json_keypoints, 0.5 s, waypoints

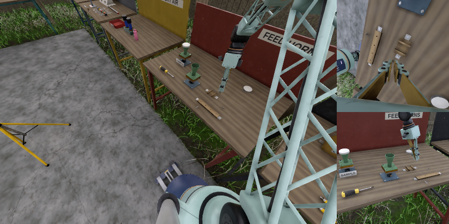R 771 157 100, -33 -12 -93, 94 -16 -31, 8. Camera 43 242 710, 49 25 -84, 45 -89 0
{"arm": {"points": [811.5, 172.0, 212.0, 758.5, 159.7, 104.1, 784.3, 155.2, 95.5]}}

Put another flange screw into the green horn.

{"arm": {"points": [863.4, 238.5, 239.8, 826.4, 279.0, 132.5, 846.1, 283.4, 129.4]}}
